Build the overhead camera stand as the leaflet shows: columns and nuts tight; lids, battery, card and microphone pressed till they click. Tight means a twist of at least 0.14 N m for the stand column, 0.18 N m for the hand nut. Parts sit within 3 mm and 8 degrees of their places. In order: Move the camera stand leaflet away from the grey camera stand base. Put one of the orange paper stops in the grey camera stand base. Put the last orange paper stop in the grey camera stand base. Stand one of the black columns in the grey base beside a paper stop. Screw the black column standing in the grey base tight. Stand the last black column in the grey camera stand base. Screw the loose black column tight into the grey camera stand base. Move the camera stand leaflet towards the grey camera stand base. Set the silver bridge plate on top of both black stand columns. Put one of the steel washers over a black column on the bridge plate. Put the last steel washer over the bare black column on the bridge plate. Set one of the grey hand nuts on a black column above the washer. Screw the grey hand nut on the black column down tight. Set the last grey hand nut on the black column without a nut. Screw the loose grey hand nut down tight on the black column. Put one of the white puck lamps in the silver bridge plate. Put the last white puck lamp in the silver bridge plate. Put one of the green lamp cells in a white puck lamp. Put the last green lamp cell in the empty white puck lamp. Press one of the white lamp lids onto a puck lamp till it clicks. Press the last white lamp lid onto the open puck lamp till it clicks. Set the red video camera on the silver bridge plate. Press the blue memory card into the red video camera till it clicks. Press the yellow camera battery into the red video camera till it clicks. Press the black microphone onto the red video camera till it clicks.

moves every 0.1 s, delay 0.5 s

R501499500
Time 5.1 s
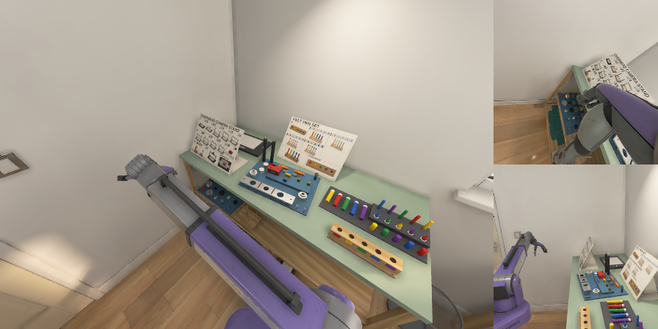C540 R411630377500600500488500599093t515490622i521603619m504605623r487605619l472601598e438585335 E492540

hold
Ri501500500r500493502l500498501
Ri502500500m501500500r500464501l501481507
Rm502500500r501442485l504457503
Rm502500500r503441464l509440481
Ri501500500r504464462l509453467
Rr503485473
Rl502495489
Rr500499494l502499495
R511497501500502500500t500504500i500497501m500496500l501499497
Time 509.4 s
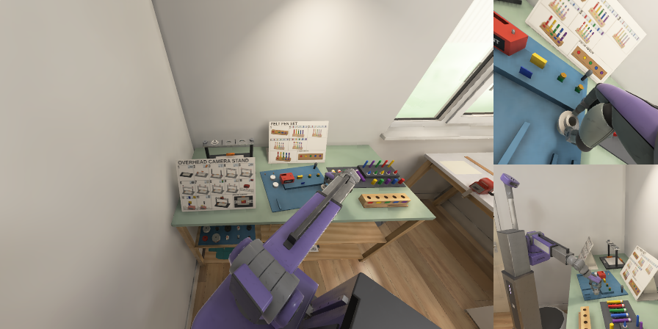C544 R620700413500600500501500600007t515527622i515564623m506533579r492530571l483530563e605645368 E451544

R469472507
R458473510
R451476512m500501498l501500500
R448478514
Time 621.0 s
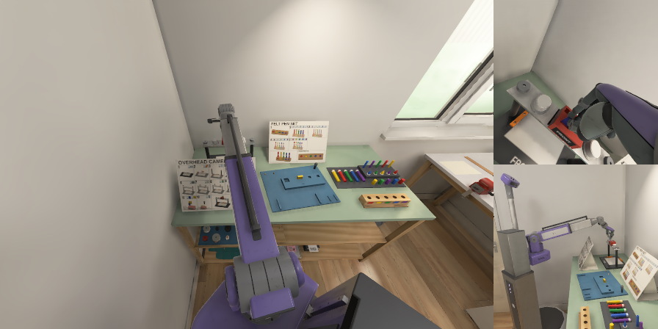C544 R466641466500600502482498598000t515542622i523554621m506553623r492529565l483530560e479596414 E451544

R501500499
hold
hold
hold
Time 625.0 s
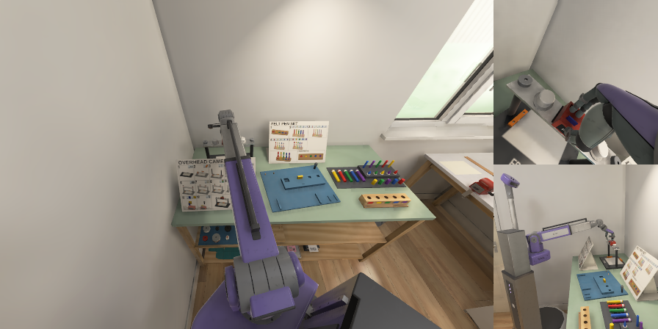C544 R466646466501600504482496598027t515526622i524569623m506568622r491531576l482532566e479601413 E451544

R552518486
R550520486
R549521486
R550522485
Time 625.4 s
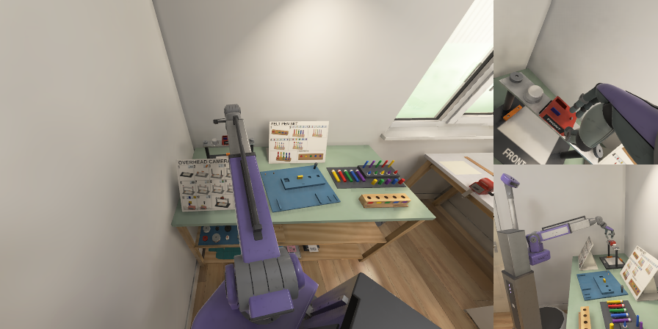C544 R476639463501600504482496598027t515527622i524568623m506568622r492532578l482532570e486594411 E451544

R549522486499500499500
R549521487499501499500
R549521486
R550521486
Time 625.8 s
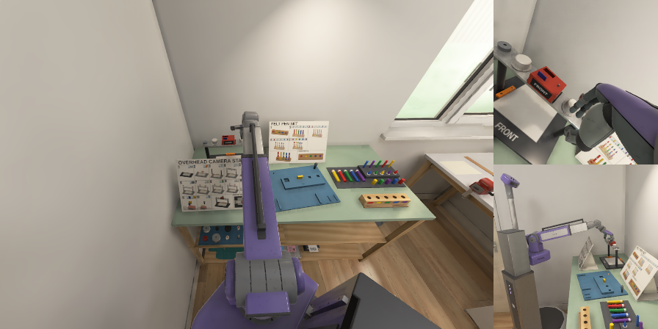C544 R497646457500600503483497598027t515527622i524568623m506568622r492532578l482532570e504600405 E451544

R549521486499500500500
R549521486
R549522486
R549521486
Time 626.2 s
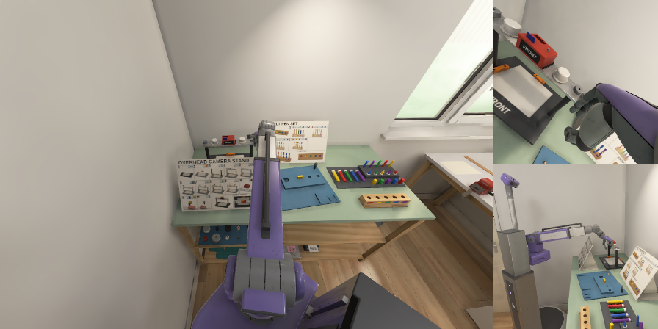C544 R517656452500600503483498599027t515527622i524568623m506568622r492532578l482532570e520608399 E451544

R550522486499501499500
R549521486
R549521486
R549521486
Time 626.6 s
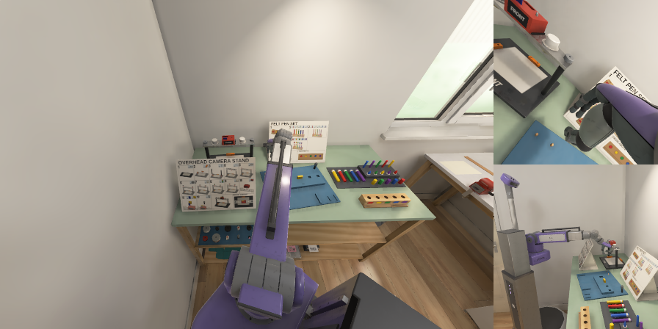C544 R537665446500600502483498599027t515527622i524568623m506568622r492532578l482532570e538615395 E451544

R549522486
R547523487
R543522488499500500500
R536522490
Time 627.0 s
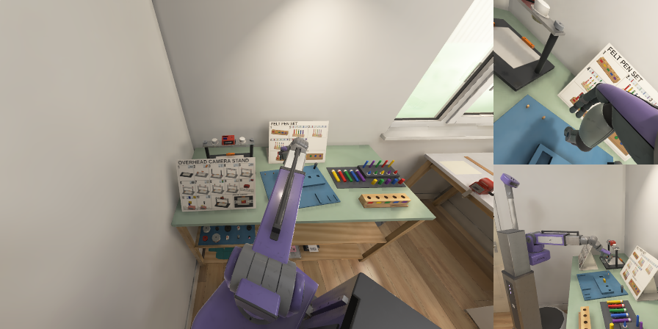C544 R558674440500600501484499599027t515527622i524568623m506568622r492532578l482532570e554622390 E451544

R522521493
R509519497
R501512499500501499500
hold
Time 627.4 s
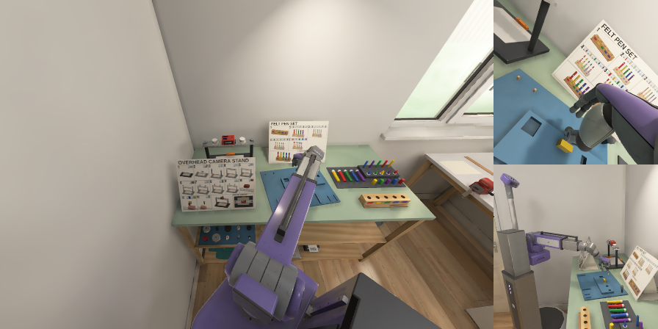C544 R578683435500600501484499599027t515527622i524568623m506568622r492532578l482532570e571630386 E451544

hold
hold
hold
hold
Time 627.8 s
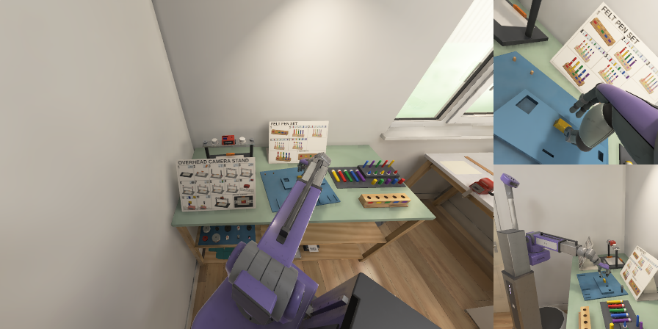C544 R586691433499600500484500599027t515527622i524568623m506568622r492532578l482532570e580638385 E451544

R498499500
hold
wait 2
R499507500500499500500
R499515500500498500500
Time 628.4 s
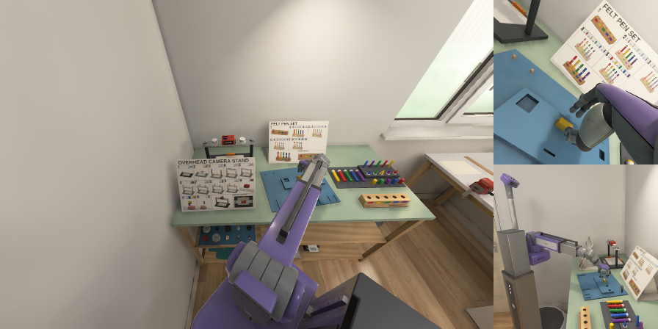C544 R586692433500600500485500599027t515527622i524568623m506568622r492532578l482532570e580639385 E451544

R499517499
R500514499
R499508499
R499502500
hold
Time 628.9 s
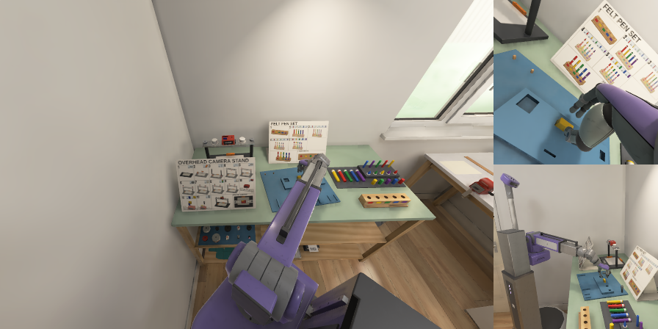C544 R585693433500600500484500599027t515527622i524568623m506568622r492532578l482532570e580639385 E451544

hold
hold
Rt500503500i500498500m500498500
Rt500504500i500496500m500496500
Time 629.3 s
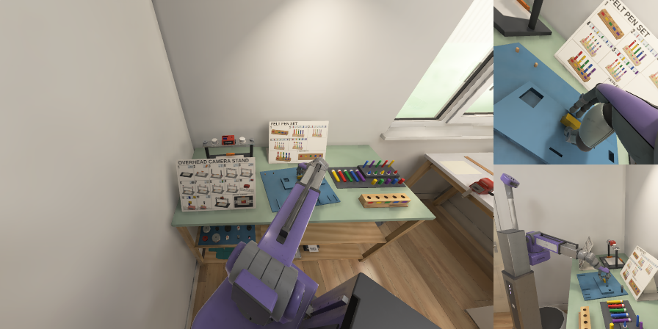C544 R585699433500600500483500599027t515527622i524568623m506568622r492532578l482532570e580645385 E451544

Rt500504500i500496500
Rt500504500i500496500m500496500
Rt500504500i500496499m500496500
Rt500504500i500496499m500496500
Rt500504500m500496500
Rt500504500m500496500
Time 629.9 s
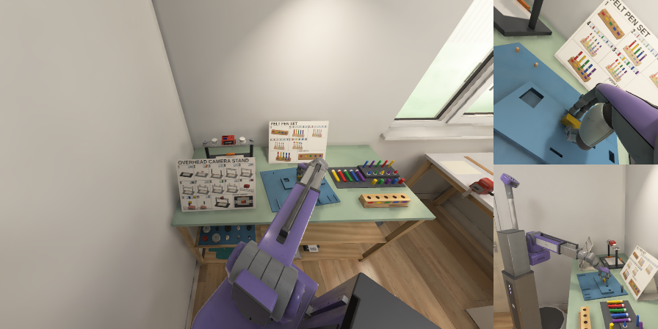C544 R585699433500600500483500599021t515530622i524565623m506565622r492532578l482532570e580645385 E451544

Rt500499500m500496500
Rm500501500
hold
hold
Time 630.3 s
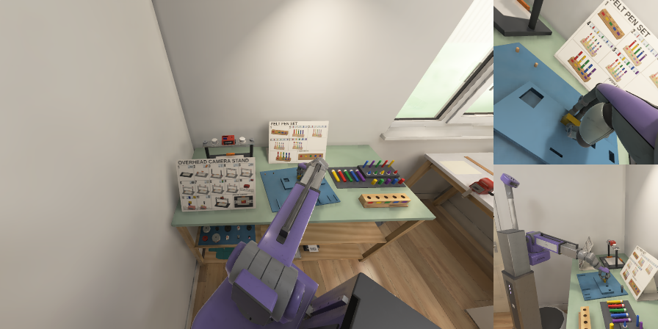C544 R585699433500600500483500599011t515534622i524560622m506560622r492532578l482532570e580644385 E451544

Rt501509497i500501500m500495498r500499498l500500499
Rt502518493i499496499m500490496r500499496l501499497
Rt503523490i498492498m499487495l501499496
Rm499487494r500499496l502499496
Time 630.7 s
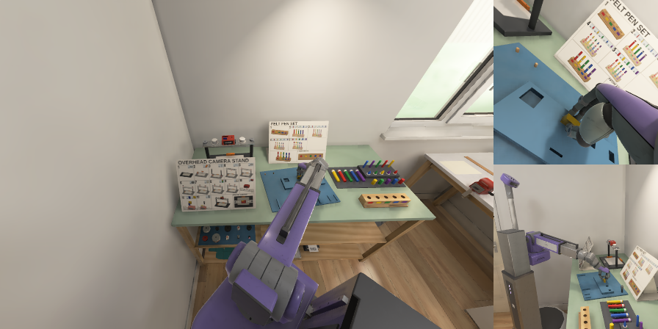C544 R585699433500600500483500599012t515533622i524560622m506559623r492532578l482532570e580644385 E451544

Rr500499496l502500496
Rr500499496l501500496
Rm499487494r500499496l501499496
Rt502520491r500499496l500499496
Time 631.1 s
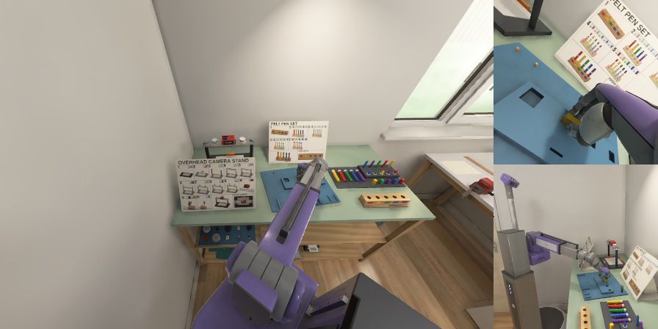C544 R585699433500600500483500599008t515537621i523560622m506559623r492531576l482532568e580645385 E451544

Rr500499496l500500497
R500498500r500499496l500500498
R500489500r500499496l500501498
R499478500
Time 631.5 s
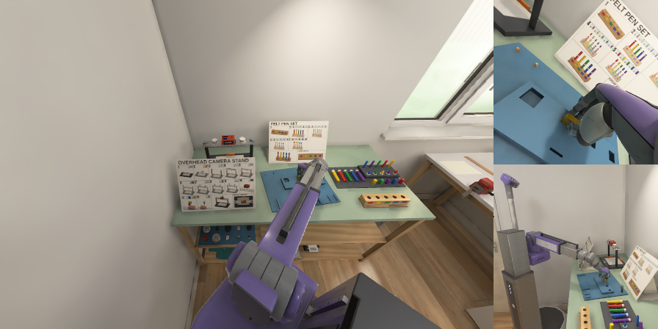C544 R585699433500600500483500599007t515537621i523559622m506559623r492530572l484531562e580645385 E451544

R494465501r500500497
R488456503
R478452506500501500500
R469454510r500501498
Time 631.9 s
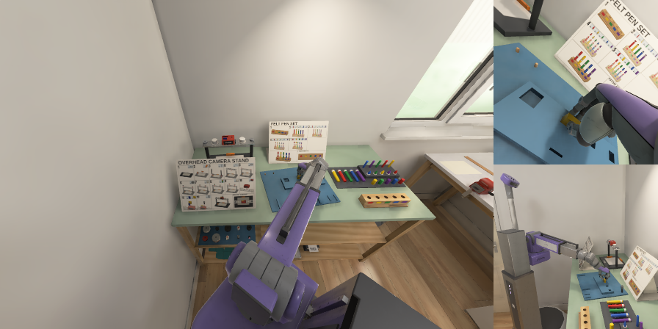C544 R585699433500600500483500598007t515537621i523559622m505559623r492528568l483530558e580644385 E451544

R461460513500501500500
R455465515500501500500
R451470516
R449474517500501500500
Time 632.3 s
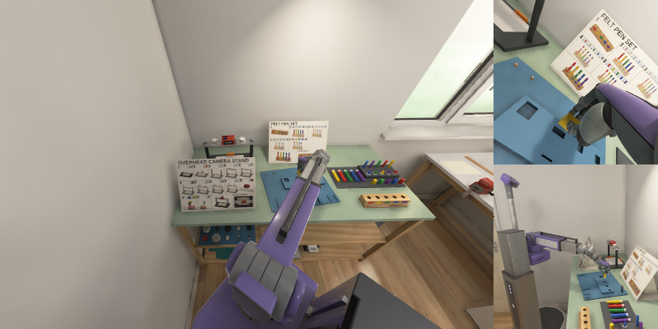C544 R582684434500600500483500599007t515537621i522560622m505558623r492528565l483531557e578634385 E451544

R448477517
R447478517500501501500t501519492r500500498
R448480517
R448480517
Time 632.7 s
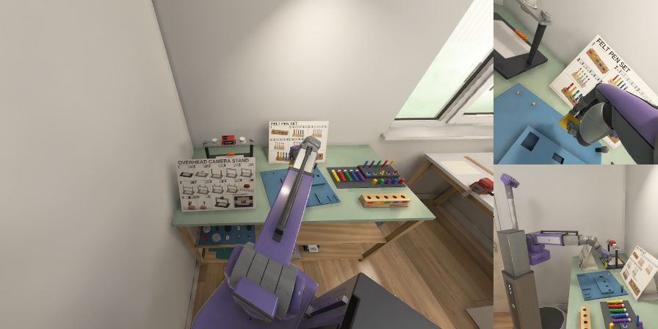C544 R566668439500600500485500599007t515537621i522560622m505558623r492529565l483531557e565620389 E451544

R448480517501501500500
R448479517
R448479517
R448480517500501501500
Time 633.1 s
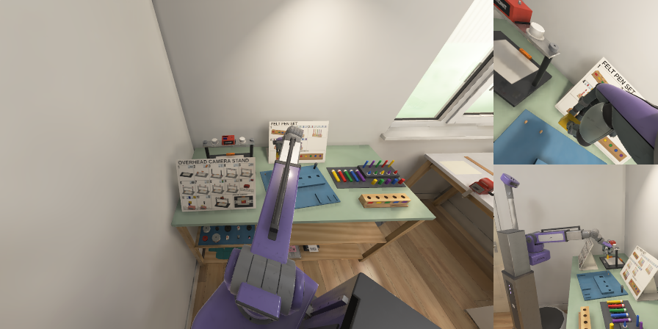C544 R545659446500600500486500599007t515537621i522560622m505558623r492529564l483531557e547612395 E451544

R448479516
R448479516
R448479517500501500500
R447479517t500519492
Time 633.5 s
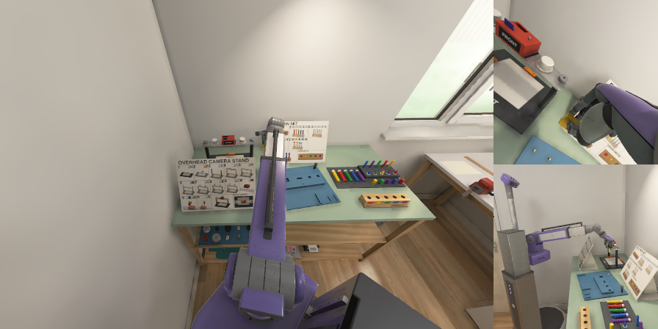C544 R524651454501600500487500599007t515537621i522560622m505558623r492529564l483531557e529605401 E451544

R448480517
R448480517501501501500
R448482517
R449486516
